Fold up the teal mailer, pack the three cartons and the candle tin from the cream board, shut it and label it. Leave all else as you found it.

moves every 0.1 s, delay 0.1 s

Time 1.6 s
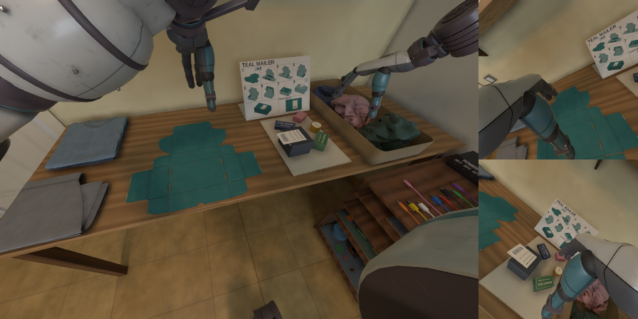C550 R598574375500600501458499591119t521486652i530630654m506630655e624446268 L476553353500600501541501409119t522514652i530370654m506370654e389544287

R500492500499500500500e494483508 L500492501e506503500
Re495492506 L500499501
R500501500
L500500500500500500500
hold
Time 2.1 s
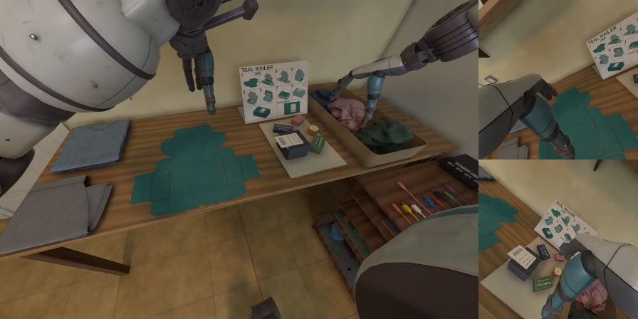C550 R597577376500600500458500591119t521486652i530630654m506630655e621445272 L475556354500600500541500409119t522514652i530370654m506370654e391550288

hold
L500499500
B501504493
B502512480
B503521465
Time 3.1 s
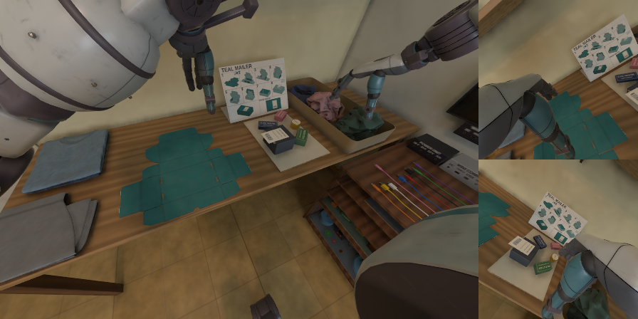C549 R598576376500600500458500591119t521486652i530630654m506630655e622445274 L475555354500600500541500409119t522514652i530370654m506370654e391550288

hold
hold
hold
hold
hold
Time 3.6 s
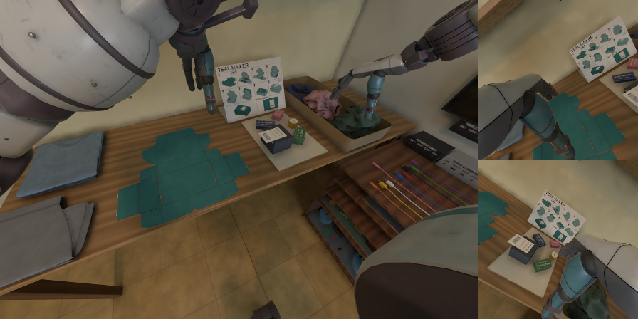C550 R597576376500600500458500591119t521486652i530630654m506630655e621445272 L475555354500600500541500409119t522514652i530370654m506370654e390550288

hold
hold
hold
hold
R500500500
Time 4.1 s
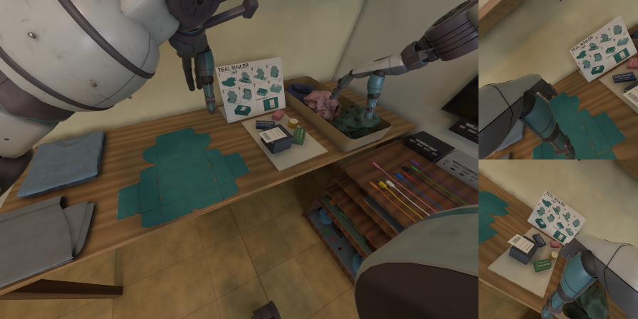C550 R597576376500600500458500591119t521486652i530630654m506630655e621445272 L475555354500600500541500409119t522514652i530370654m506370654e390550288

R500501502501500501500
R500502503502500501500
R501503504503500501500
R501503505503500501500
R501504506504500502500e514511499
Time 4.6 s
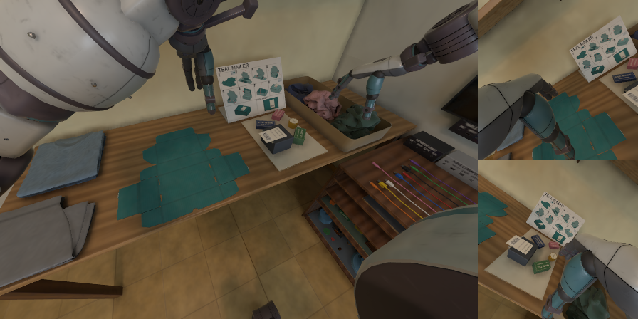C550 R598577377499600503458497591119t521486652i530630654m506630655e624447271 L475555354500600500541500409119t522514652i530370654m506370654e391550288

R500505507504500502500
R500506508505500502500
R500507509505500503500
R500509509506500503500
R500510510506500503500
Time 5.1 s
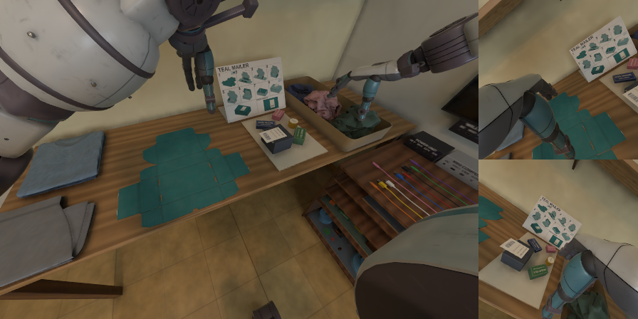C550 R597580381494599510458489590119t521486652i530630654m506630655e633454271 L475555354500600500541500409119t522514652i530370654m506370654e391550288

R498511510506500502500
R497512511505501502500
R496513511505501502500
R495514511505501502500
R493516511505501502500e528540501
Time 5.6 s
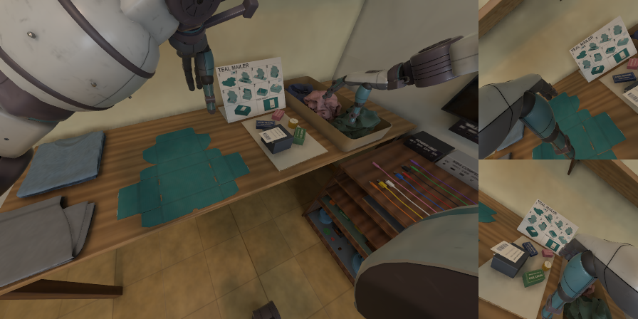C550 R596586387491598519459479589119t521486652i530630654m506630655e645467271 L475555354500600500541500409119t522514652i530370654m506370654e391550288

R491517510505500501500e528544502
R488519511504500501500e529550504
R484521511503499501500e526551507
R483519511503499500500e521549508
R479518510502498499500e518550509
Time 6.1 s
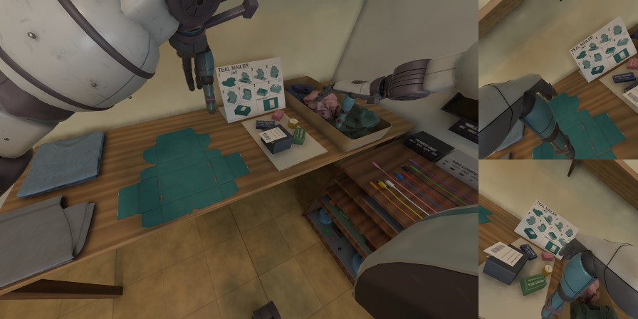C550 R590595393488596525460472587119t521486652i530630654m506630655e657488273 L475555354500600500541501409119t522514652i530370654m506370654e390550288

R475517509501497499500e515551511
R472516508501496498500e511553514
R469515507501495498500e508552515
R465514506500493497500e505551516
R462512505499491497500e500549520
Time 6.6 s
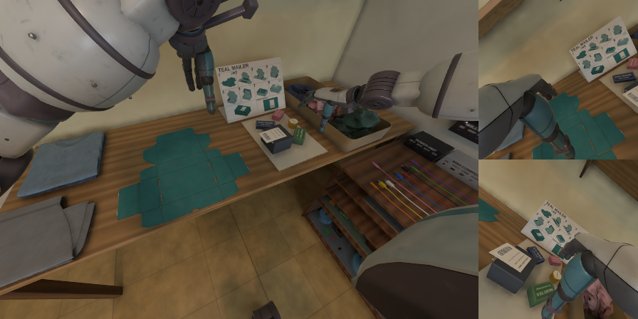C550 R575603397490596526452472583119t521486652i530630654m506630655e664518281 L475555354500600500541501409119t522514652i530370654m506370654e390550288

R459511504498490497500e496547523
R458509503498490497500e493545524
R457509500497489497500
R456507498496488496500
R456505496496486496500e483538528
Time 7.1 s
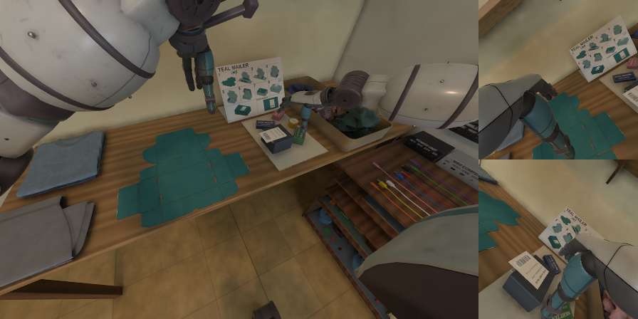C550 R556607398491598520437479575119t521486652i530630654m506630655e662536291 L475555354500600500541500409119t522514652i530370654m506370654e391550288

R456505494495486496500e481534528
R456502493495485496500e478531529
R457501491495484496500e476529529
R457499489495484497500e475526528
R459497488496484497500e475521527
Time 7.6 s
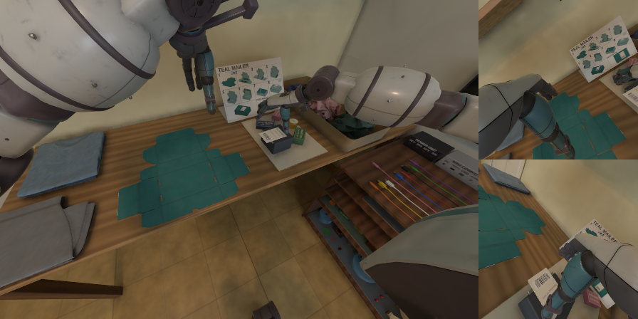C550 R534609394494599511419489557119t521486652i530630654m506630655e652554305 L475556354500600500541500409119t522514652i530370654m506370654e391550288

R460495487496483497500e475517526
R463493486496482497500
R465491486497483498500
R467491485497484498500
R469490485498484498500
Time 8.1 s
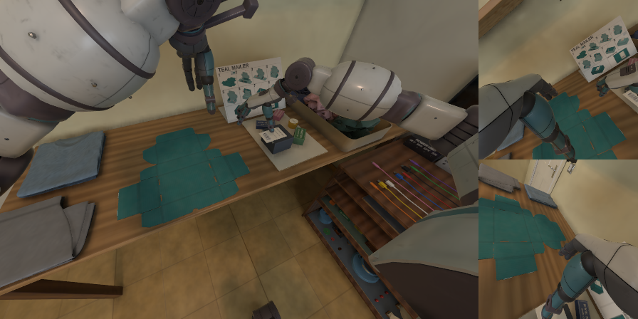C550 R516606387497600504405496532119t521486652i530630654m506630655e639563318 L475555354500600500541500409119t522514652i530370654m506370654e391550288

R472489486498484499500e477506519
R476489487498486499500
R479489488499487499500
R481491489499489499500
R485493491499490500500
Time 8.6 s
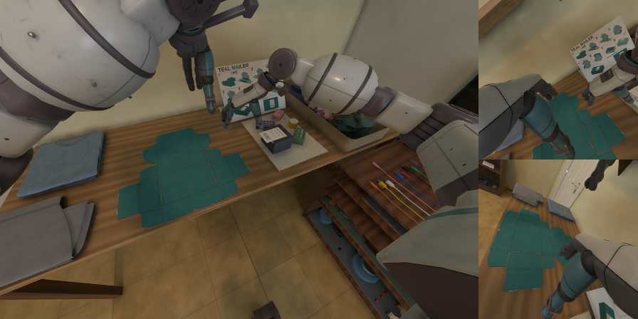C550 R502600379500600501400500505119t521486652i530630654m506630655e626567328 L475555354500600500541500409119t522514652i530370654m506370654e391550288

R487493492499492500500
R491494494500494500500
R493496496500496499500
R497498498
R498499499499499500500
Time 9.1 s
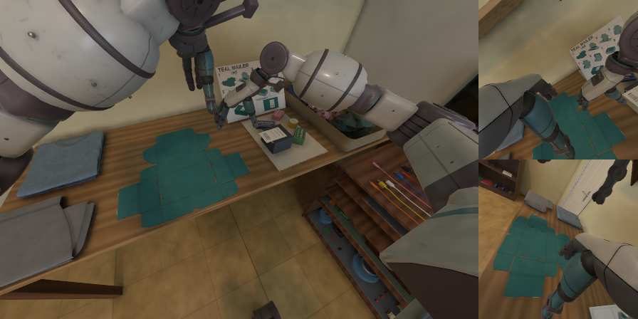C550 R498598377500600500400500495119t521486652i530630654m506630655e621568331 L475555354500600500541500409119t522514652i530370654m506370654e391550288

hold
hold
hold
Lm500501500
Li498500500m500518500
Li495500500m501556481
